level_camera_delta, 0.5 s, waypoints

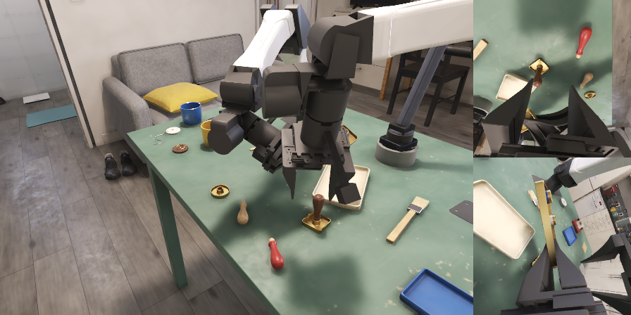R 161 322 553, 79 41 -46, 12 -83 -55, 8. L 114 328 421, -3 96 26, -100 -5 7, 62. Camera 450, -3 51 86, 100 5 0

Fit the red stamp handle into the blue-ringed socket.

R468490493528517492495 L426567469496483496490
